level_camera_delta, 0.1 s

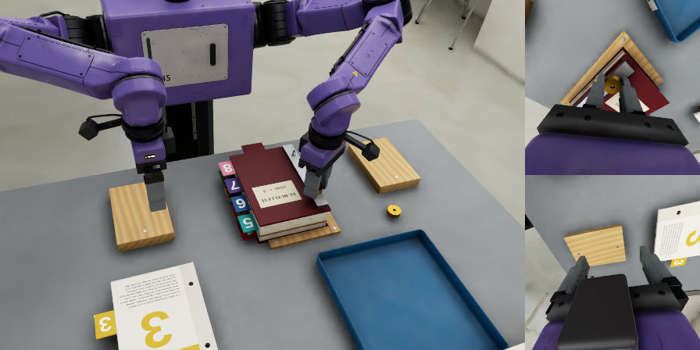R -168 590 599, 0 100 0, 32 0 -95, 94. L 148 643 666, -1 100 0, -60 0 -80, 28. Base. Camera 726, 4 68 73, 100 -6 0

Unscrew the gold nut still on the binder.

R500500500500500500500 L501500501501422499472 B500500500
